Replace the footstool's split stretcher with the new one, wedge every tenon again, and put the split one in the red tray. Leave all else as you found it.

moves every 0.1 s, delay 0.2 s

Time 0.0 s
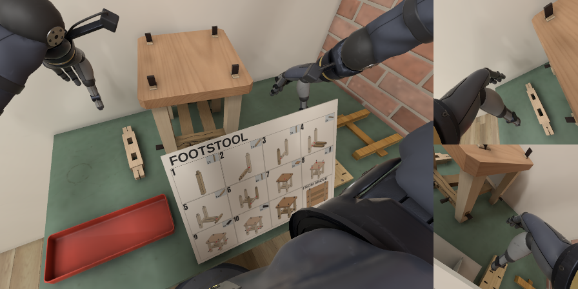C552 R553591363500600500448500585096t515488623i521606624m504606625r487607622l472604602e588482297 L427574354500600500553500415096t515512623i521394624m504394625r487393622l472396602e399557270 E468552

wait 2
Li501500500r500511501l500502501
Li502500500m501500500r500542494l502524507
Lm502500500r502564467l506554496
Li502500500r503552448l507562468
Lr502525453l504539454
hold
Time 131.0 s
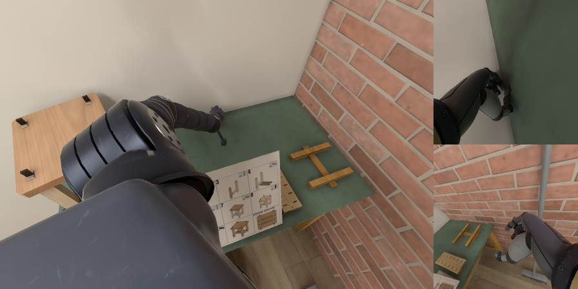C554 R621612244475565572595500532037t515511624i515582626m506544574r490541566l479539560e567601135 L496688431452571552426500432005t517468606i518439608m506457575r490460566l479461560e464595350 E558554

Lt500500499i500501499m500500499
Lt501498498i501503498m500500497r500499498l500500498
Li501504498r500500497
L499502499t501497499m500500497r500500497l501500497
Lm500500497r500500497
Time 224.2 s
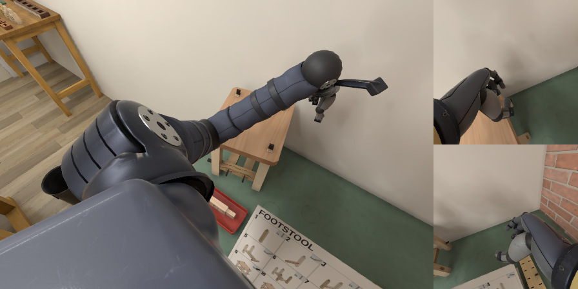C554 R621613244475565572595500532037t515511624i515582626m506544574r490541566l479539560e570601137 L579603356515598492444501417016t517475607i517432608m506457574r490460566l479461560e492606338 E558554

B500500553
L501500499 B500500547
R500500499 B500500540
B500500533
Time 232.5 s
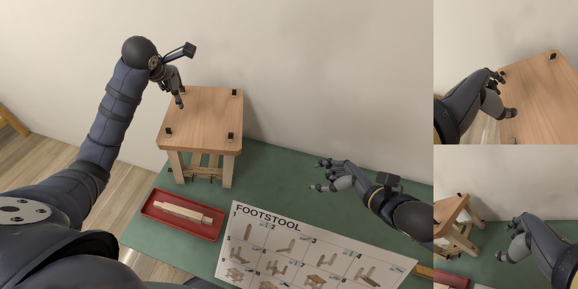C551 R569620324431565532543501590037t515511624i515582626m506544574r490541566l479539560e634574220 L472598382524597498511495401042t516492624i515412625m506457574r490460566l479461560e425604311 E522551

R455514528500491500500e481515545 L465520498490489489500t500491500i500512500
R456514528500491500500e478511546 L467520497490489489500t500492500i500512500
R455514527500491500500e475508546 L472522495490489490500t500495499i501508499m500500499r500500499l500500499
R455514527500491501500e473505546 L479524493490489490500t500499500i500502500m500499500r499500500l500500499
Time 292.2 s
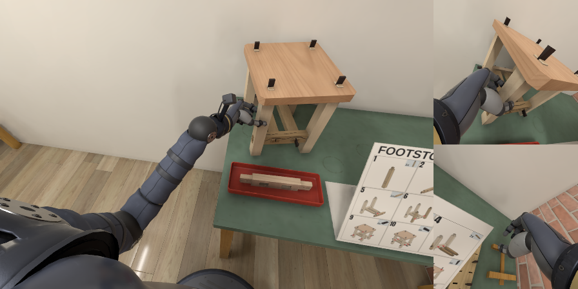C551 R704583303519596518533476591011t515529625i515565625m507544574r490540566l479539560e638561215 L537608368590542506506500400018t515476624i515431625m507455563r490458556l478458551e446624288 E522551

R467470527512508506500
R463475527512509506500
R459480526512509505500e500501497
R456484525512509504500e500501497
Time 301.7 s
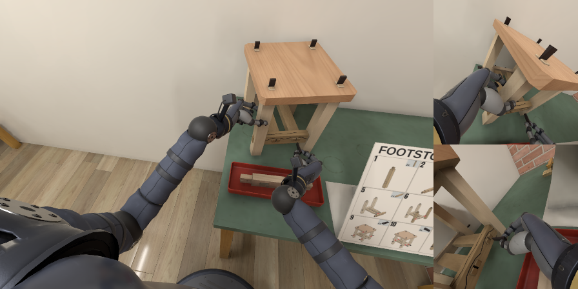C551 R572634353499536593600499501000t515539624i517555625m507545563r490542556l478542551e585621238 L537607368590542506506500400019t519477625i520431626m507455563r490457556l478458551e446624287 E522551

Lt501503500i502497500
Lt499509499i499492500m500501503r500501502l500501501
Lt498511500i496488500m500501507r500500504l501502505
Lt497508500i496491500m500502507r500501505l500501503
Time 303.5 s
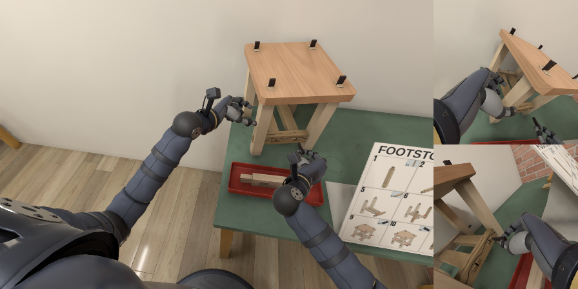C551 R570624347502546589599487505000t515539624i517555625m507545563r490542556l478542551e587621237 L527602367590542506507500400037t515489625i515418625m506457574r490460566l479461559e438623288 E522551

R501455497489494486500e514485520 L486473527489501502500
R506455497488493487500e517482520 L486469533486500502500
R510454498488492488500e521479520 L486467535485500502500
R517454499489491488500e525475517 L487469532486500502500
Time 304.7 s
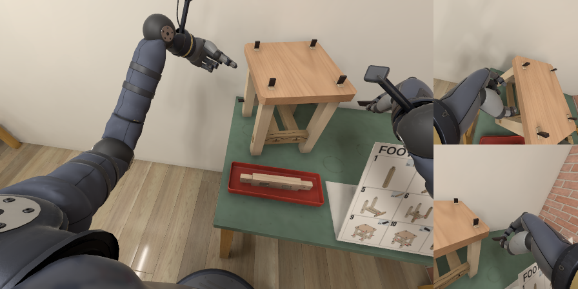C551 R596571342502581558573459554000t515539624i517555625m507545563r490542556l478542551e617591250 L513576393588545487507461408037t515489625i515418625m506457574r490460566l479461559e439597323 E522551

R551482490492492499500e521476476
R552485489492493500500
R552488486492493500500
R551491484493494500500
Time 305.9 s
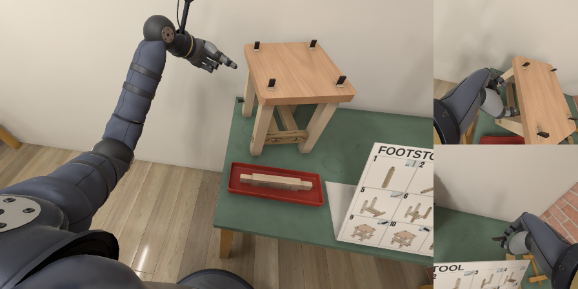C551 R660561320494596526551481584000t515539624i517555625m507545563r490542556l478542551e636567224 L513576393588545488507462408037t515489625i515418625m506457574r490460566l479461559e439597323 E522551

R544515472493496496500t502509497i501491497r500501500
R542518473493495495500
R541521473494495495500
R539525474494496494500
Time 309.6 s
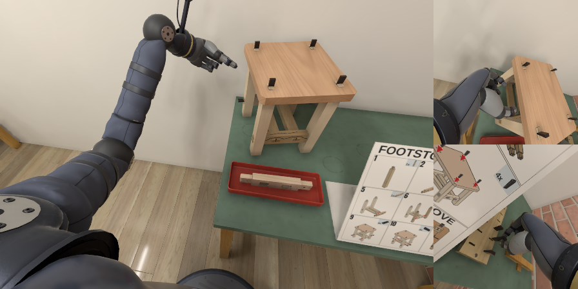C551 R716637289530595500519494598000t515539624i516556625m507545563r490543556l478542551e632578228 L513576393588545488507462408037t515489625i515418625m506457574r490460566l479461559e439597323 E522551

R500504499
R500504499499500496500
R497505500499500493500
R495505500499500491500
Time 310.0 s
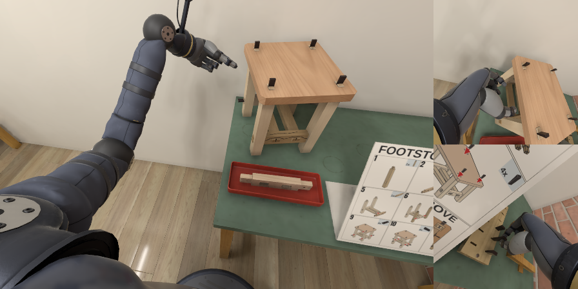C551 R717638289530595501518493598000t515539624i516556625m507545563r490543556l478542551e631578230 L513576393588545488507462408037t515489625i515418625m506457574r490460566l479461559e439597323 E522551

R495504501499500491500
R496504501499500494500
R499504500
R500503500
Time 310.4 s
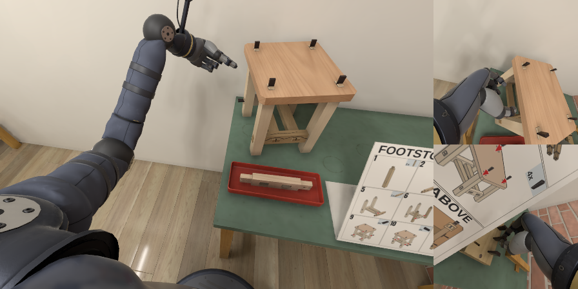C551 R715640289542591499517493598000t515539624i516556625m507545563r490543556l478542551e630583221 L513575393588545488507462408037t515489625i515418625m506457574r490460566l479461559e439597323 E522551

hold
hold
hold
Rt500504499i501495499
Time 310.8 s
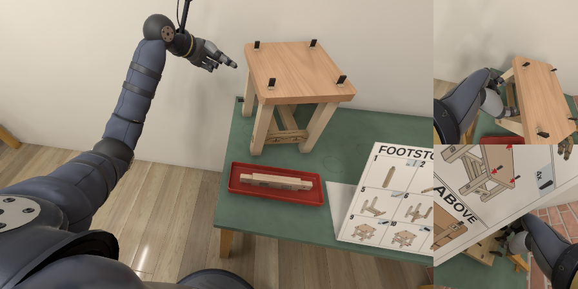C551 R715641289543590499517493598000t515539624i516556625m507545563r490543556l478542551e630584220 L513576393588545488507462408037t515489625i515418625m506457574r490460566l479461559e439597323 E522551

Rt499500500i500499500
Rt500498500i500501500
Rt500497500i499503500
Rt501497500i500504500
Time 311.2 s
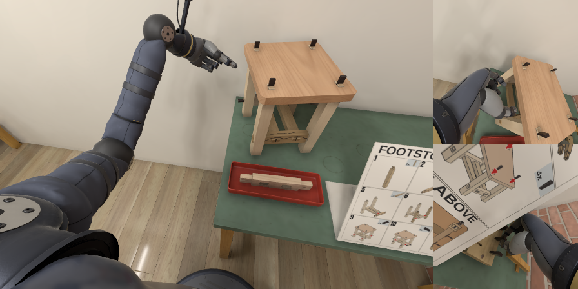C551 R715641289543590499517493598000t515538624i516556626m507545563r490543556l478542551e630584220 L513576393588545488507462408037t515489625i515418625m506457574r490460566l479461559e439597323 E522551

Rt500493500i499507500m500500502r500499502l500499501
Rm500497504r500498504l501497503
Rt500495500m500500505r500499503l500499504
Rt500497500i500502500m500500504r500499506l500499503
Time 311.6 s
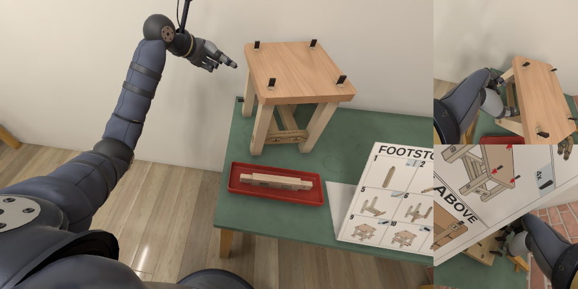C551 R715641289543590499517493598005t515533624i516561625m507545564r490542557l478541551e630584220 L513576393588545488507462408037t515489625i515418625m506457574r490460566l479461559e439597323 E522551

Ri500501500m499500507l501499506
Rr500499505
Rm499500505
Rr500500502
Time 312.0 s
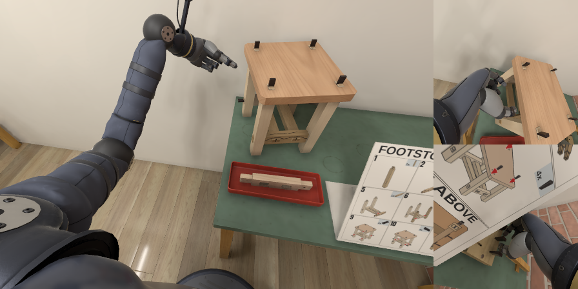C551 R715641289543590499517493598010t515529624i515565626m506543571r490541563l478539557e630584220 L513576393588545488507462408037t515489625i515418625m506457574r490460566l479461559e439597323 E522551

Rr500500501
hold
R500493500
R500480500
R501470501
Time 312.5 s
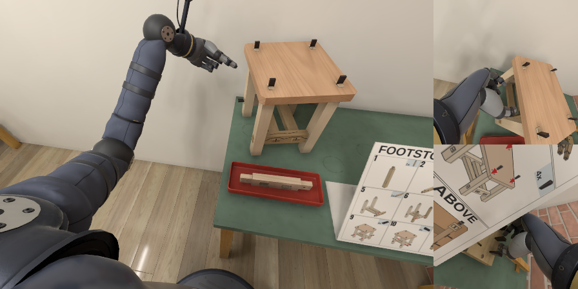C551 R715641289543590499517493598010t515529624i515565626m506544574r490540566l479539559e630584220 L513576393588545488507462408037t515489625i515418625m506457574r490460566l479461559e439597323 E522551

R501468502501500501500
R502466507502501502500
R504463513504501503500
R505459520505501503500
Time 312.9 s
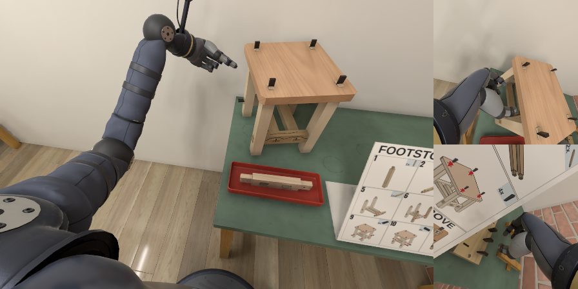C551 R716629290542591500518492598010t515529624i515565626m506544574r490540566l479539559e632581217 L513576393588545488507462408037t515489625i515418625m506457574r490460566l479461559e440597323 E522551

R504456525505501503500
R501454528504501503500
R498454530
R493457532500499500500
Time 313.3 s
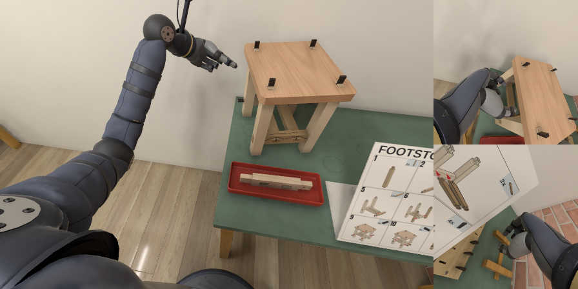C551 R717611299538592505520486597010t515529624i515565626m506544574r490540566l479539559e634575224 L513576393588546488507462408037t515489625i515418625m506457574r490460566l479461559e439597323 E522551

R487460533499498500500
R479464533498498500500
R471468533497498499500
R464473530497499500500e499494507
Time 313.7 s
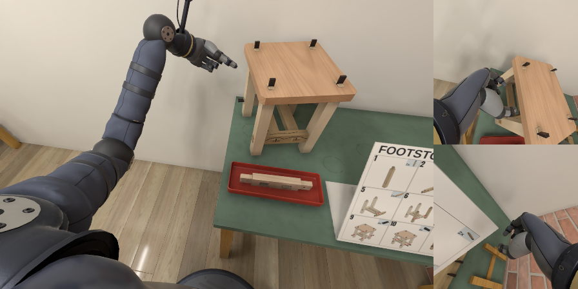C551 R713593312537593506518487597010t515529624i515565626m506544574r490540566l479539559e634566235 L513576393588545488507462408037t515489625i515418625m506457574r490460566l479461559e439597323 E522551

R459478526498500501500
R455483522499501503500
R452488519500502505500
R451489517500503506500
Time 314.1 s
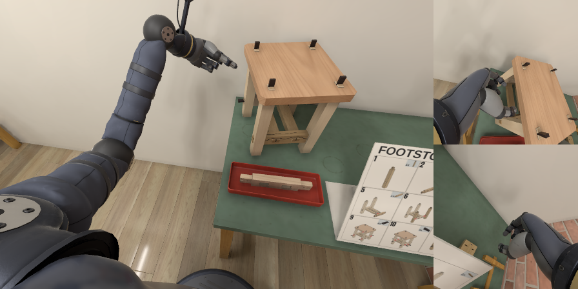C551 R695582326536593503518491598010t515529624i515565626m506544574r490540566l479539559e633565239 L513576393588545488507462408037t515489625i515418625m506457574r490460566l479461559e439597323 E522551

R450491515500503506500
R449493514500503506500
R448494513500503507500
R448495512500503508500
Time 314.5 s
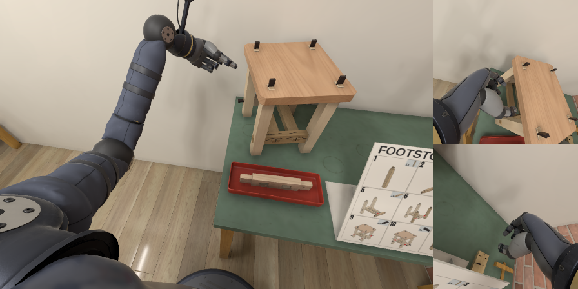C551 R676579332529596502522492597010t515529624i515565626m506544574r490540566l479539559e633567240 L513576393588545488507461408037t515489625i515418625m506457574r490460566l479461559e439597323 E522551

R449497511500502508500
R448498511500501508500
R448498511500501509500
R448499511499500509500
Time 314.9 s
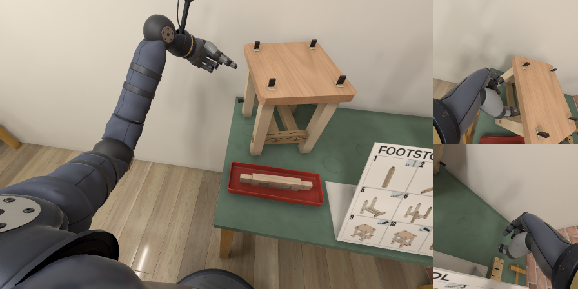C551 R653577337519598501527494596010t515529624i515565626m506544574r490540566l479539559e631570244 L513576393588545488507461408037t515489625i515418625m506457574r490460566l479461559e439597323 E522551

R449500512498499509500
R450500512498498509500e490502519
R451501511498497509500e490502517
R457502510499497508500
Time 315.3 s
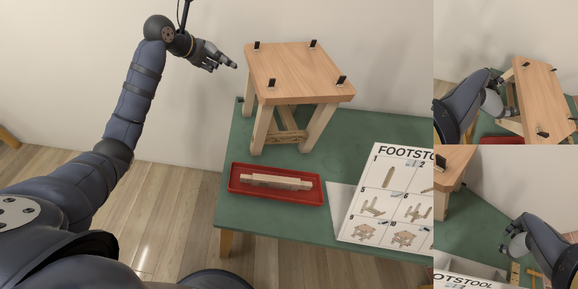C551 R631577342506600500527499596010t515529624i515565626m506544574r490540566l479539559e627572251 L513576393588545488507462408037t515489625i515418625m506457574r490460566l479461559e439597323 E522551

R463502509499496507500
R470502507499496506500
R476501506499497505500
R483501504499498503500
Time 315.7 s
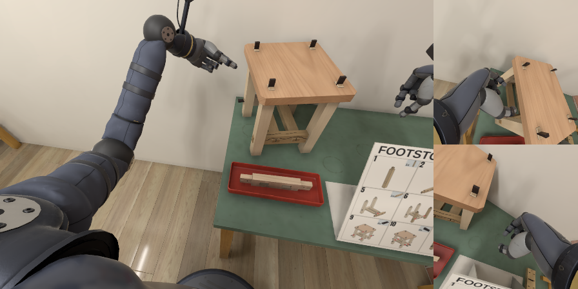C551 R613578346495600498522503598010t515529624i515565626m506544574r490540566l479539559e622574258 L513576393588545488507462408037t515489625i515418625m506457574r490460566l479461559e439597323 E522551

R492500502
hold
hold
hold
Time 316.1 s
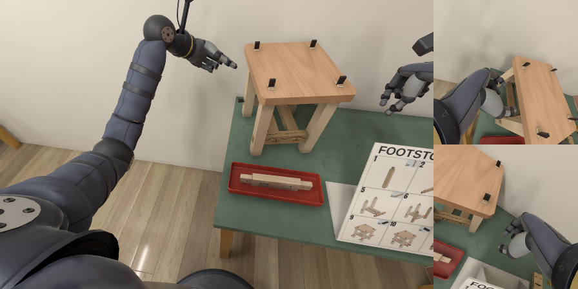C551 R607578347492600497520505598010t515529624i515565626m506544574r490540566l479539559e620574261 L513576393588545488507461408037t515489625i515418625m506457574r490460566l479461559e440597323 E522551

R500499500 L500499500
R500495500e501495500 L500495500e499495500
R500489500e501489500 L500489500e499489500
R500484499e500484499 L499484500e500484500
R500480499e500480500 L499480500e500480500
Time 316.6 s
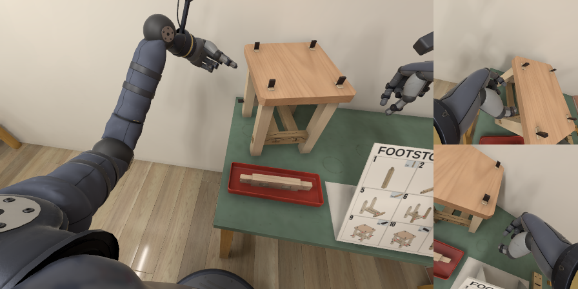C551 R607578347492600497519505598010t515529624i515565626m506544574r490540566l479539559e620575261 L513576393588545488507461408037t515489625i515418625m506457574r490460566l479461559e439597323 E522551

R500476500e500477501 L500476500e500477501
R500473500e500476502 L500473500e501476502
R500475500e500477502 L500474500e501477502
R500479500e500479500 L500479500e500479500
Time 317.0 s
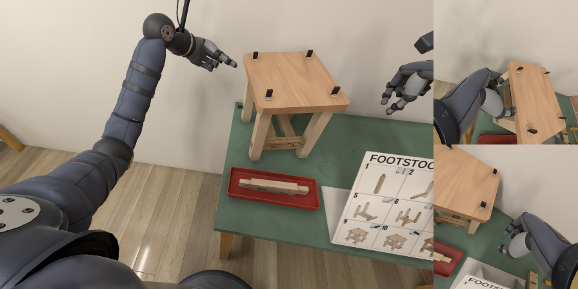C551 R607577347492600497520505598010t515529624i515565626m506544574r490540566l479539559e620575261 L513575393588545488507462408037t515489625i515418625m506457574r490460566l479461559e439597323 E522551

R500479500e500479500 L500479499e500479500
R500479500e500479500 L500480499e500480499
R500479500e500479500 L500478500e500479500
R500481500e500480499 L500480500e500479500
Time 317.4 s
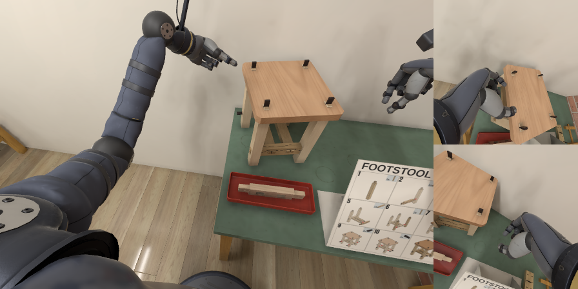C551 R607576347492600497520505598010t515529624i515565626m506544574r490540566l479539559e620574261 L513574393588545488507462408037t515489625i515418625m506457574r490460566l479461559e440597324 E522551

R500479500e500479500 L500479500e500479500
R500478499e500479500 L500479500e500479500
R500479499e500479500 L500479500e500479500
R500480500e500480500 L500479500e500479500
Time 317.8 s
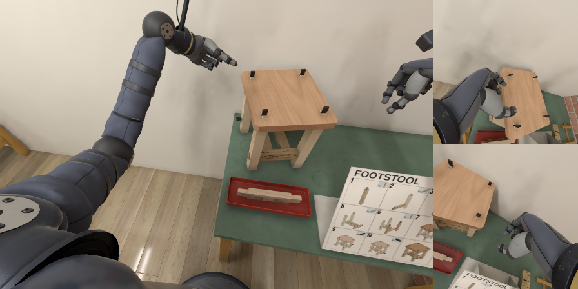C551 R607576347492600497520505598010t515529624i515565626m506544574r490540566l479539559e620574261 L513574393588545488507461408037t515489625i515418625m506457574r490460566l479461559e440597323 E522551

R500480500e500479500 L500480500e500480500
R500479500e500479500 L500480500e500480500
R500480500e500480500 L500480500e499480499
R500480500e500480500 L500479499e499480499
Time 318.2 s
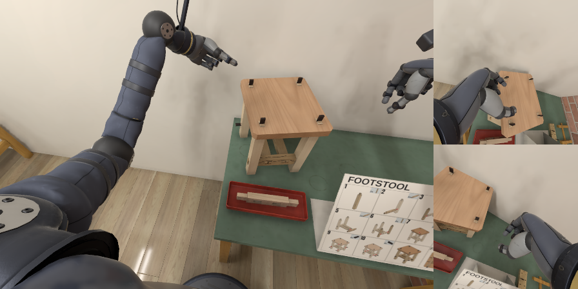C551 R607576347492600497520505598010t515529624i515565626m506544574r490540566l479539559e620574261 L513574393588545488507462408037t515489625i515418625m506457574r490460566l479461559e440597324 E522551

R500479500e500479500 L499479499e500480500
R500479499e500480500 L499480500e500480500
R500480499e500480500 L500480500e500480500
R499483500e500481499 L500482500e500481499
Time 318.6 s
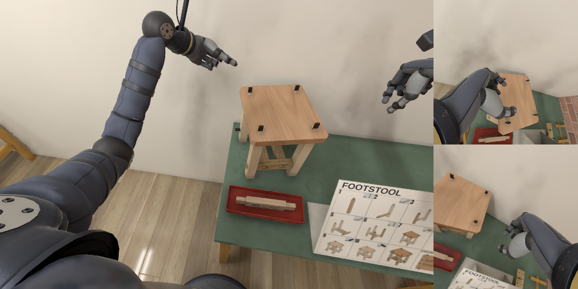C551 R607576347492600497520505598010t515529624i515565626m506544574r490540566l479539559e620574261 L513574393588545488507462408037t515489625i515418625m506457574r490460566l479461559e439597324 E522551

R500487500e500484498 L500487500e499484497
R500492500e500490498 L500493500e499490498
hold
hold
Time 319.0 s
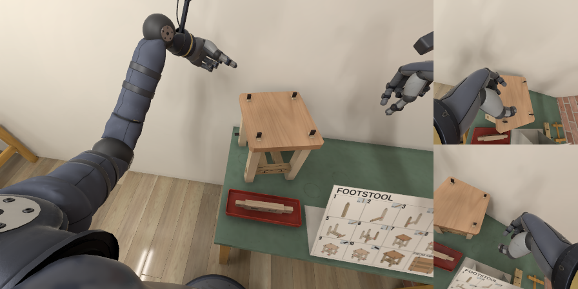C551 R607578347492600497520505598010t515529624i515565626m506544574r490540566l479539559e620575261 L513576393588545488507462408037t515489625i515418625m506457574r490460566l479461559e439597323 E522551

L500499500
hold
hold
B500500499
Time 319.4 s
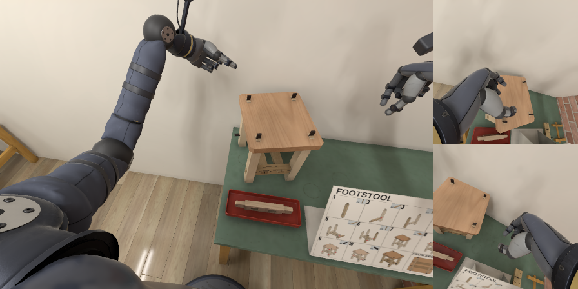C551 R607578347492600497520505598010t515529624i515565626m506544574r490540566l479539559e620574261 L513576393588545488507461408037t515489625i515418625m506457574r490460566l479461559e439597323 E522551

B500500493
B500500484
B500500473
R502500498 L503499499 B500500463
R503500498 B500500454
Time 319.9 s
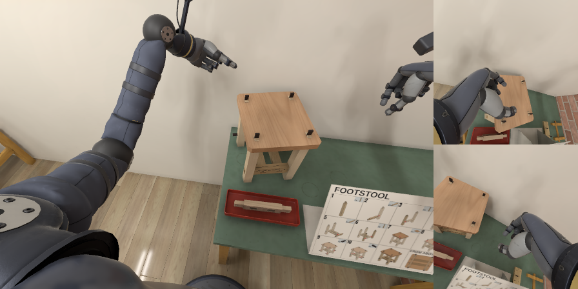C551 R607578347492600497520505598010t515529624i515565626m506544574r490540566l479539559e621574261 L513576393588545488507461408037t515489625i515418625m506457574r490460566l479461559e440597323 E522551

L503499499500501500500 B500500446
B500500439
R500500499 B500500433
B500500427
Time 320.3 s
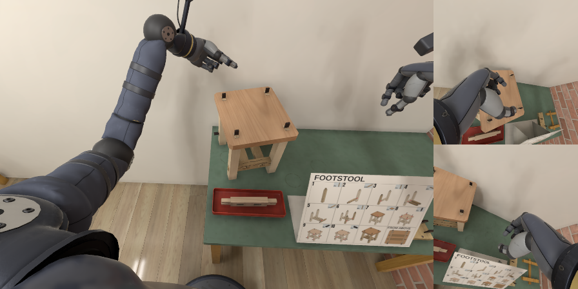C551 R607578347492600497520505598010t515529624i515565626m506544574r490540566l479539559e620574261 L513576393588545487506461408037t515489625i515418625m506457574r490460566l479461559e439597323 E522551

R501499498 L501500499 B500500423
B500500420
B500500419
L500499499 B500500418
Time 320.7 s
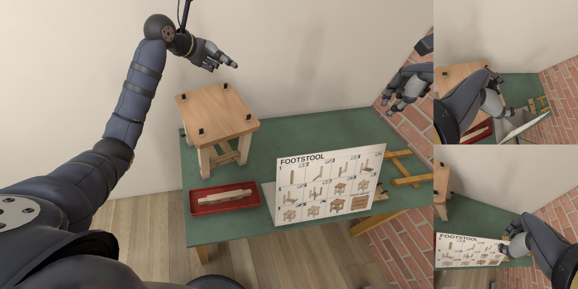C551 R607578347492600497520505598010t515529624i515565626m506544574r490540566l479539559e621574260 L513576393588545487506461408037t515489625i515418625m506457574r490460566l479461559e440596323 E522551

B500500418
B500500420
B500500424
B500500428
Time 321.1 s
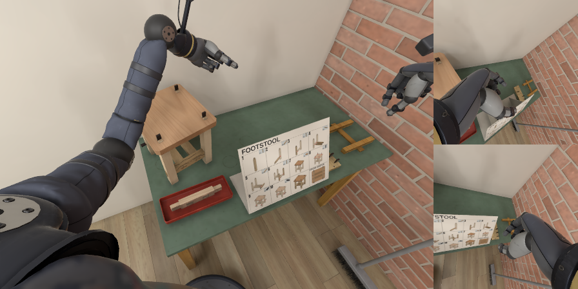C551 R607578347492600497520505598010t515529624i515565626m506544574r490540566l479539559e620574260 L514576393588545487506461408037t515489625i515418625m506457574r490460566l479461559e440597323 E522551

B500500433
R499500500 B500500440
L498500500 B500500448
B500500456
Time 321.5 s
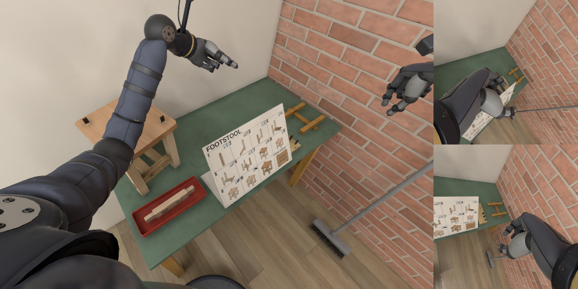C551 R607578347492600497520505598010t515529624i515565626m506544574r490540566l479539559e620574260 L514576393588545487506461408037t515489625i515418625m506457574r490460566l479461559e439597323 E522551

R498499501 B500500465
L498500500 B500500475
B500500485
R498500501 L497500500 B501500494
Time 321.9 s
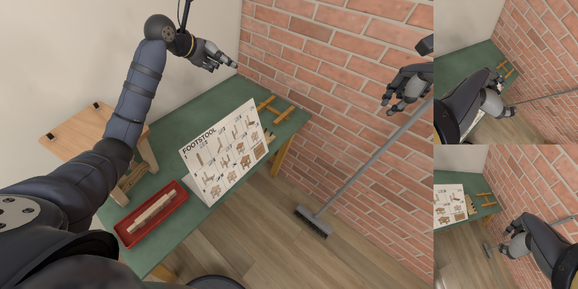C551 R607578347492600497520505598010t515529624i515565626m506544574r490540566l479539559e620574261 L513576393588545487506461408037t515489625i515418625m506457574r490460566l479461559e439597323 E522551

B506500499
B517500501
B528500501
B539500501
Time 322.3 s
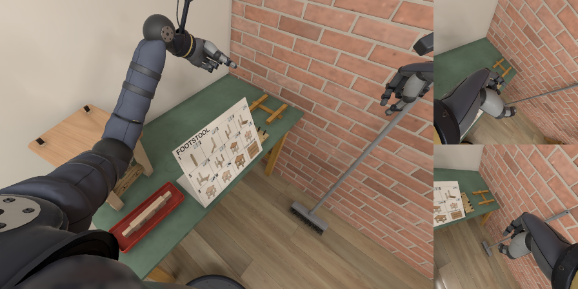C551 R607578347492600497519505598010t515529624i515565626m506544574r490540566l479539559e620574261 L513576393588545487506462408037t515489625i515418625m506457574r490460566l479461559e439597324 E522551

B547500500
L502502504 B554500500
B559500500
B562500500
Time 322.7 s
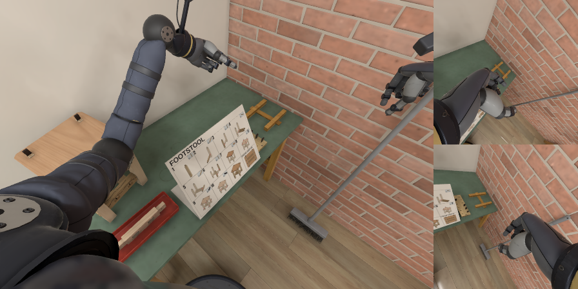C551 R607578347492600497520505598010t515529624i515565626m506544574r490540566l479539559e620574261 L513576393588545487506462408037t515489625i515418625m506457574r490460566l479461559e439597323 E522551

B562500500
B560500500
B556500500
B550500500
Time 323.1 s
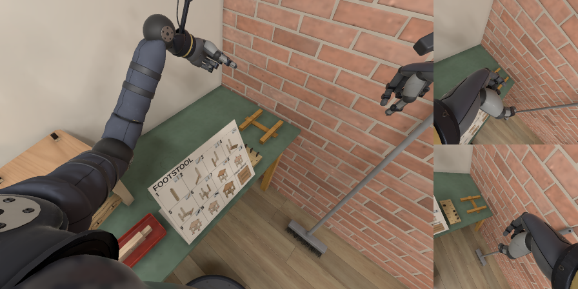C551 R607578347492600497520505598010t515529624i515565626m506544574r490540566l479539559e620574261 L513576393588545487506461408037t515489625i515418625m506457574r490460566l479461559e439597323 E522551

B542500501
B533500501
B522500500
B510500500
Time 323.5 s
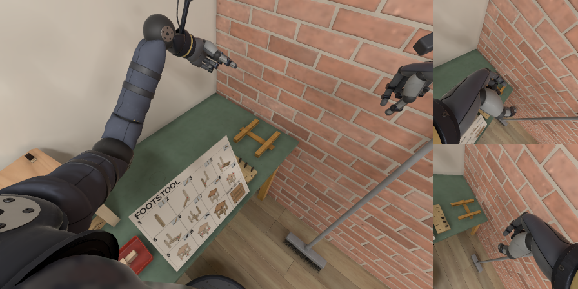C551 R607578347492600496520505598010t515529624i515565626m506544574r490540566l479539559e620574260 L513576393588545487506461408037t515489625i515418625m506457574r490460566l479461559e439596322 E522551

B502500502
L498497495501499500500 B499500508
B499500515
B500500523
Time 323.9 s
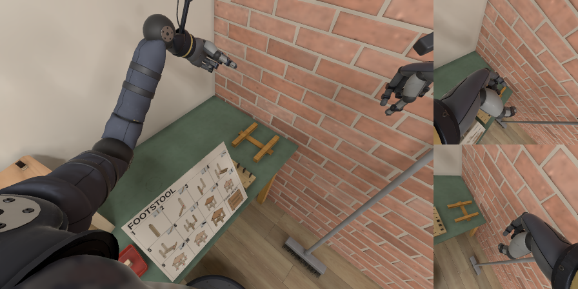C551 R607578347492600496519505598010t515529624i515565626m506544574r490540566l479539559e620574260 L513576393588545487506461408037t515489625i515418625m506457574r490460566l479461559e439596322 E522551

R499501503 B500500529
R499501503 L499501503 B500500535
B500500541
R498498499 B500500548
